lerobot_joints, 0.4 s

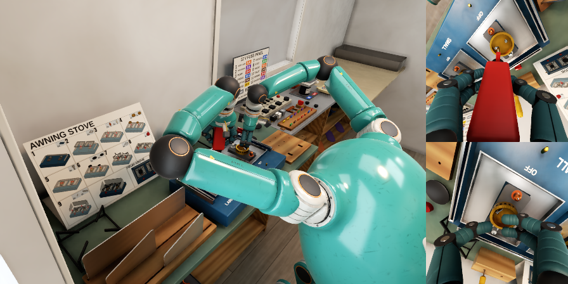R joints 145 48 -101 103 -74 73 128, 500 -24 117, 15 -2 -99, -66 74 -12, 13, tips 0 -16 130, 12 15 130, -12 14 131. L joints 141 86 -80 124 -71 81 127, 454 167 226, 27 -17 -95, 55 84 1, 35, tips 0 26 145, 12 -26 146, -12 -26 146. Torso joints 346. Base. Camera -137 725 752, 62 -56 -55, -64 -76 5
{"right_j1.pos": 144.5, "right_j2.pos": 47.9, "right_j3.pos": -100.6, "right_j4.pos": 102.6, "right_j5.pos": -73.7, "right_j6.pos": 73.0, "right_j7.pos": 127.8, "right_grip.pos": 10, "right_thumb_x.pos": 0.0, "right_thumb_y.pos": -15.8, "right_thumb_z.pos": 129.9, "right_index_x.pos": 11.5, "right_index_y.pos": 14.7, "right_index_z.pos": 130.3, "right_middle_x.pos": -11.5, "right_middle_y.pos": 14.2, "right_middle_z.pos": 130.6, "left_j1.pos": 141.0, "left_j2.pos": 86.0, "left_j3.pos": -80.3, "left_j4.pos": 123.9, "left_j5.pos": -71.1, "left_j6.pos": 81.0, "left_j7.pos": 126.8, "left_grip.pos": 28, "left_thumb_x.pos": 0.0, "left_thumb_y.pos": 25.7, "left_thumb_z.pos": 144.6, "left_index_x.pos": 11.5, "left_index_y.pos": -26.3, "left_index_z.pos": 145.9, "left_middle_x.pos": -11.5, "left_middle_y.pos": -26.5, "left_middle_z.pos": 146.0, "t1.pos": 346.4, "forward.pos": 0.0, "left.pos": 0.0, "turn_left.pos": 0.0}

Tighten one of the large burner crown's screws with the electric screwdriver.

{"right_j1.pos": 144.5, "right_j2.pos": 47.8, "right_j3.pos": -100.6, "right_j4.pos": 102.5, "right_j5.pos": -73.7, "right_j6.pos": 73.0, "right_j7.pos": 127.7, "right_grip.pos": 10, "right_thumb_x.pos": 0.0, "right_thumb_y.pos": -14.9, "right_thumb_z.pos": 129.9, "right_index_x.pos": 11.5, "right_index_y.pos": 14.8, "right_index_z.pos": 130.3, "right_middle_x.pos": -11.5, "right_middle_y.pos": 14.5, "right_middle_z.pos": 130.8, "left_j1.pos": 140.4, "left_j2.pos": 86.0, "left_j3.pos": -80.8, "left_j4.pos": 124.0, "left_j5.pos": -71.2, "left_j6.pos": 80.6, "left_j7.pos": 126.6, "left_grip.pos": 16, "left_thumb_x.pos": 0.0, "left_thumb_y.pos": -8.3, "left_thumb_z.pos": 129.5, "left_index_x.pos": 11.5, "left_index_y.pos": 3.4, "left_index_z.pos": 134.2, "left_middle_x.pos": -11.5, "left_middle_y.pos": 4.2, "left_middle_z.pos": 133.3, "t1.pos": 346.2, "forward.pos": 0.0, "left.pos": 0.0, "turn_left.pos": 0.0}
